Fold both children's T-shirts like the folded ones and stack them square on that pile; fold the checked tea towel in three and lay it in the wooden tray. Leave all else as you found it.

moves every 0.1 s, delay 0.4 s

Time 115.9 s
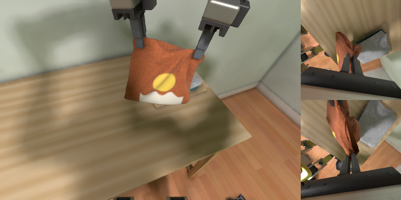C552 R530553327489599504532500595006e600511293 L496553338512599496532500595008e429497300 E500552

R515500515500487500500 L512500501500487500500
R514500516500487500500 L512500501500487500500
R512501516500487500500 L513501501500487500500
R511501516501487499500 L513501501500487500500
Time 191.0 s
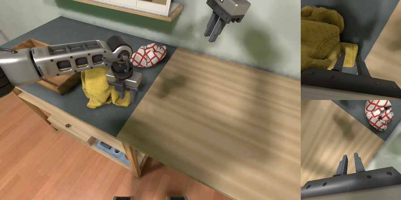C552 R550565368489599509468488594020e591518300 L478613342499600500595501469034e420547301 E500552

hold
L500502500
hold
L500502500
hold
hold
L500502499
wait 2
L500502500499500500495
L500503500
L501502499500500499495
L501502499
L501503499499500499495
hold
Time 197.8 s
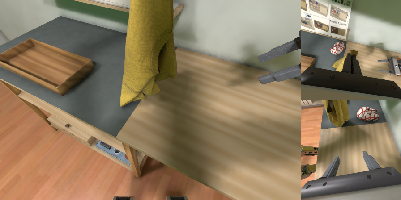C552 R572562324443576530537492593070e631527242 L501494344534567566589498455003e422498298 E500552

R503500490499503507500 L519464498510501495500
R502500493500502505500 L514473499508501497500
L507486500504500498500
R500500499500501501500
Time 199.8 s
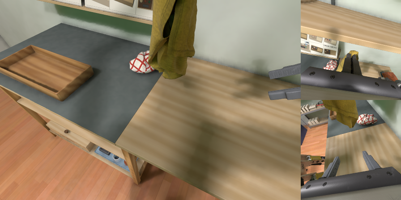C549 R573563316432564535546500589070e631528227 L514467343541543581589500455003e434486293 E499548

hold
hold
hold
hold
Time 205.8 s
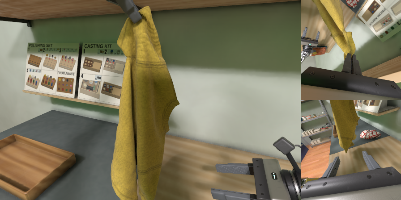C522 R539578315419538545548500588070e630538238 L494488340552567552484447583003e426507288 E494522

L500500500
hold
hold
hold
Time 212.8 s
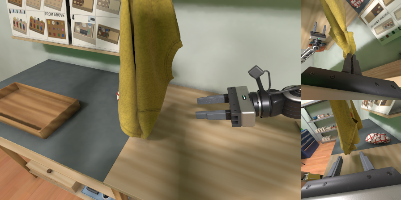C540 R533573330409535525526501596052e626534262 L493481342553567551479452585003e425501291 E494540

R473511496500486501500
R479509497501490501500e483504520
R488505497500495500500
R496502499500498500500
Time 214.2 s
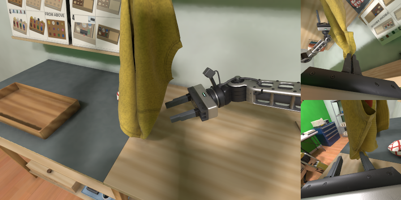C540 R514581332406531486485500599052e610540288 L493481342553567551479452585003e425501291 E494540

R480507497
R482506495
R489504496
R496501498
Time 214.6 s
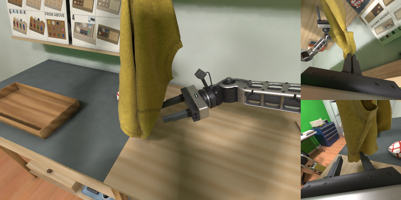C540 R508583333406531486486500599052e607542291 L493482342553567551479452585003e425501291 E494540

hold
hold
hold
hold
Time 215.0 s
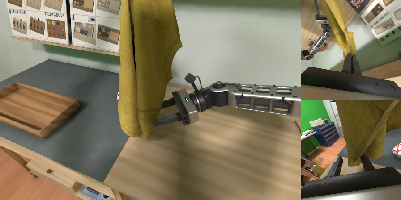C540 R502585332406531486486500599052e604544293 L493481342553567551479452585003e425501291 E494540

R500500500500500499495
hold
R500500500500500500495
hold
R500500500500500500495
hold
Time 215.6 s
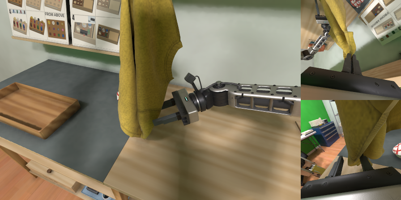C540 R502585332406531487486500599047e604543294 L493481342553567551479452585003e425501291 E494540

R500500500500500500495
hold
R500500500500500500495
hold
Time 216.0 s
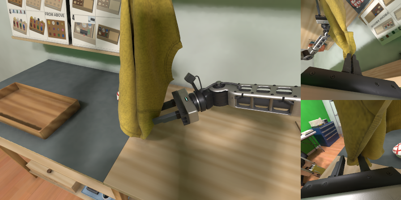C540 R502585332406531487486500599037e604543294 L493481342553567551479452585003e425501291 E494540

R500500500500500500495
hold
R500500500500500500495
hold
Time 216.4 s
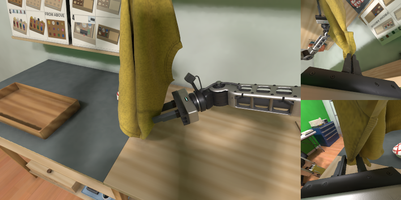C540 R502585332406531487486500599027e604543294 L493481342553567551479452585003e425501291 E494540

R500500500500500500495
hold
R500500500500500500496
hold
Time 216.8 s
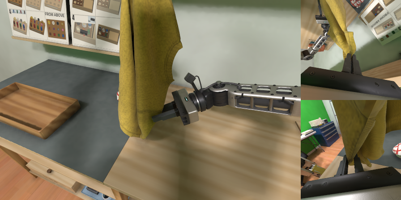C540 R502585332406531487486500599017e604543294 L493481342553567551479452585003e425501291 E494540

R500500500500500500497
hold
hold
hold
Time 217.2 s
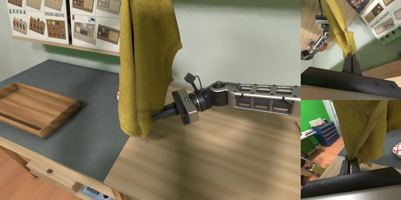C540 R502585332406531486486500599006e604543294 L493481342553567551479452585003e425501291 E494540

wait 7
R509496499502501497500 L495500497
R520491498504502494500 L489501494
R529486497505503490500 L482501491
R534482496506504488500e524468479 L478501489499499501500
R536479496507504487500 L476502488499499502500
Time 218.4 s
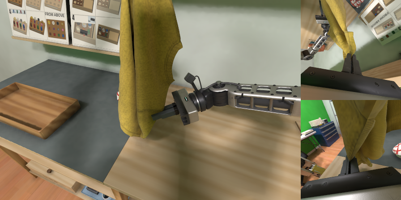C540 R502585332406532487486500599002e604543293 L493482342553567551479452585003e425501291 E494540

R535477496507504487500 L476503488
R533475496507504487500 L476504488500499501500
R532473497507504487500 L475505488499499501500
R531471497507504486500 L475506488499499502500
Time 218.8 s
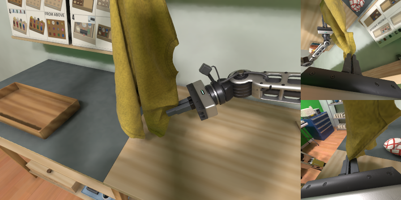C540 R515578331411546495491493599002e612533287 L485482338553568551479452585003e420502289 E494540

R530469497507504486500 L475508488e476503487
R527466497507505486500 L475509488499499501500e473501483
R522465497507505486500 L475509487499499501500
R514463497507504487500 L476510488499499501500
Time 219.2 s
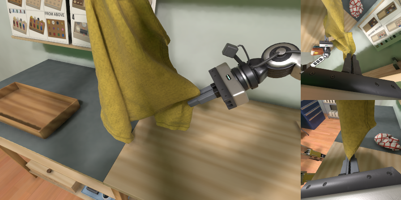C540 R530567329422563506495484599002e620524275 L475484333551569552479452585003e412505287 E494540

R509462497507504487500 L476512489499499502500e478508484
R506460497507504487500 L476513489e476505479
R505458497507504487500 L476512488e478507480
R504458497507504487500 L476513488499499501500e482513485
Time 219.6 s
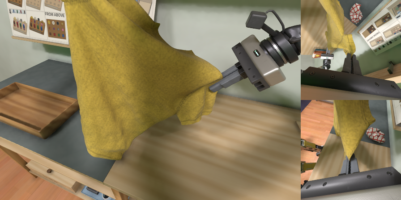C540 R540552328438576519497474596002e624520266 L464488328549570552478452585003e401507281 E494540

R503458497507504487500 L477514489499499502500e484513486
R501459497507504488500 L478515489
R499460497506504488500e484468502 L478515489500499501500
R494461496506504488500e480465502 L478516489499499501500
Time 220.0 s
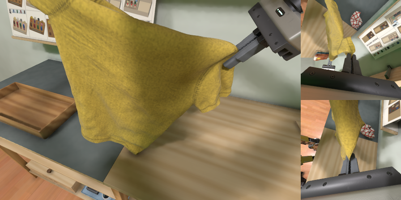C540 R543534327455584531497464593002e622512266 L454493323547571552478452585003e391511273 E494540

R489461496506504488500e476464502 L478516489499499501500
R484461497507504489500e472464502 L479516490499499501500
R482463497507503489500 L480516491
R483469497506503491500 L483514492500499501500
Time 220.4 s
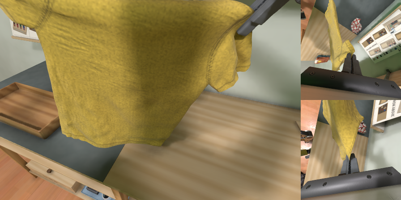C540 R543519325470587540496457590002e616499268 L445499318545572552478452585003e384517266 E494540

R486477497504502494500 L488511494
R493488499502501497500 L494506497499500501500
R498496500
hold
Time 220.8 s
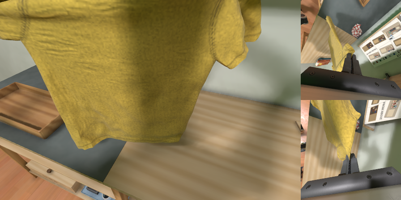C540 R536501324490586551492449585002e604484269 L435507314544573552477453585003e378522257 E494540

hold
hold
hold
L500499500
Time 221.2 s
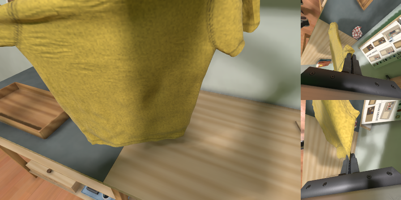C540 R533496323494585553491447584002e598479269 L433509312543574552478453586003e376524253 E494540

L499499500
hold
hold
hold
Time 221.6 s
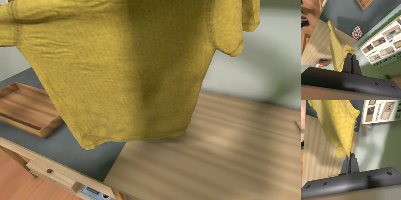C540 R533496323494585553491447584002e598479269 L433509312543574552478453586003e376524253 E494540

hold
hold
hold
hold
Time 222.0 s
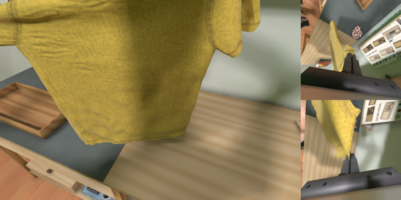C540 R533496323494585553491447584002e598479269 L433509312543574552478453586003e376524253 E494540

hold
hold
hold
hold
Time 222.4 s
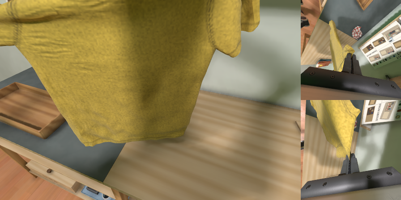C540 R533496323494585553491447584002e598479269 L433509312543574552478453586003e376524253 E494540

hold
hold
hold
hold
hold
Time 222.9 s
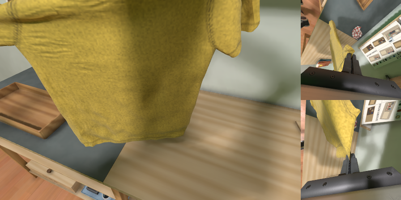C540 R533496323494585553491447584002e598479269 L433509312543574552478453586003e376524253 E494540

B496500500
B485500500
B469500500
B456500500
B449500500
B451500500
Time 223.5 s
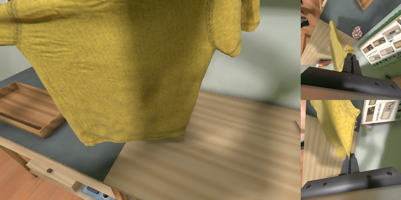C540 R533496323494585553491447584002e598479269 L433509312543574552478453586003e376524253 E494540

B460500500
B476500500
B492500498
B500500489
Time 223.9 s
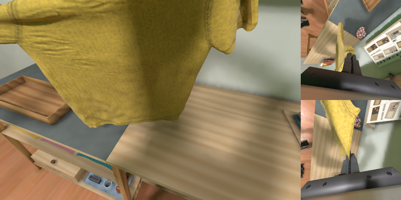C540 R533496323494585553491447584002e598479272 L433508312543574552478453585003e376524256 E494540

B500500475
B497500460
R502499498 L502499498 B494500447
B493500437
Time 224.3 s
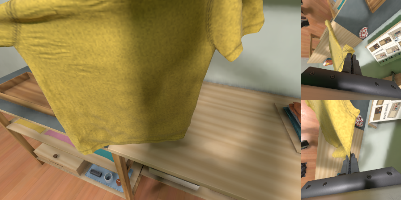C540 R533496323494585553491447584002e598479269 L433508312543574552478453585003e376524253 E494540

R501500500 L501500501 B492501431
B492501428
B492500428
B493500432
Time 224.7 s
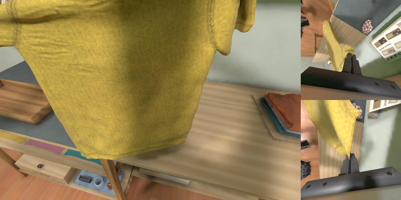C540 R534496323494585553491447584002e598479269 L433509312543574552478453586003e376524253 E494540

R501500500 B493500439
B494501449
R499499499500501499500 B496500462
R499500500 L499500499 B498500477
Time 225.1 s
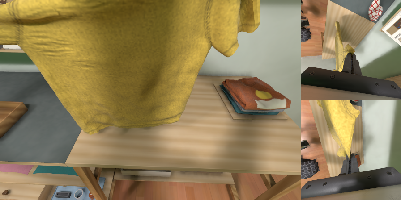C540 R534496323494585553491447584002e597479272 L433509313543574552478453586003e376524250 E494540

B499500491
R499500501 L498500499
hold
hold
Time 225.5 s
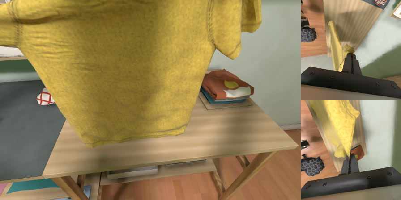C540 R534496323495585553491447584002e598479270 L433509313543574552478453585003e376524252 E494540

hold
hold
hold
R500500500
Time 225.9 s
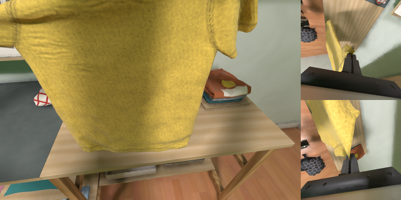C540 R533496323495585553491447584002e598478269 L433509312543574552478453585003e376524253 E494540

hold
hold
hold
hold
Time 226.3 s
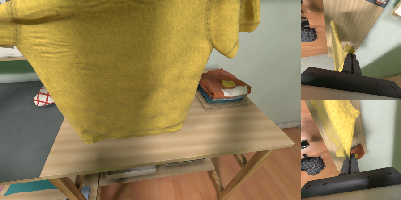C540 R533496323495585553491447584002e598478269 L433509312543574552478453585003e376524253 E494540

hold
hold
hold
hold
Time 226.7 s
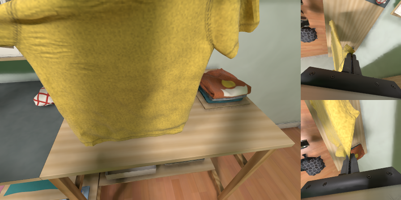C540 R533496323495585553491447584002e598478269 L433509312543574552478453585003e376524253 E494540

hold
hold
hold
hold
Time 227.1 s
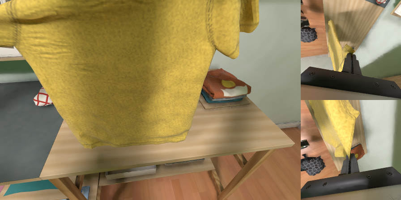C540 R533496323495585553491447584002e598478269 L433509312543574552478453585003e376524253 E494540

hold
hold
hold
R501504490499500500500 L501504489498500501500
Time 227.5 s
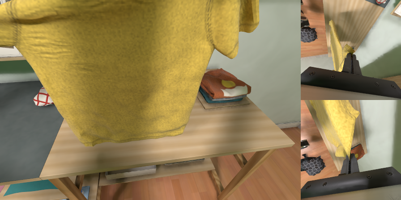C540 R533496323495585553491447584002e598478269 L433509312543574552478453585003e376524253 E494540

R503509479497500500500 L502509477496500501500
R504516471496499500500 L503516469495500501500
R504523470495499500500 L503524469494500502500
R504532475495499500500e514514502 L503533474493500502500
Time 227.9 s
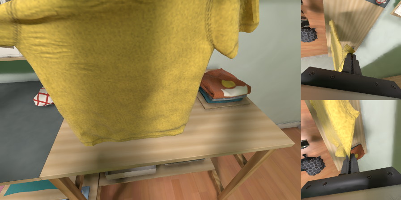C540 R533496323495585553491447584002e598478269 L433509312543574552478453586003e376524253 E494540

R504538481495500499500e513517506 L503539481493500502500
R503543488495500499500e511516506 L502543487494501501500
R501545493495500500500e510514505 L501545492494501501500
R501546498495500500500e508514507 L500546498494500502500
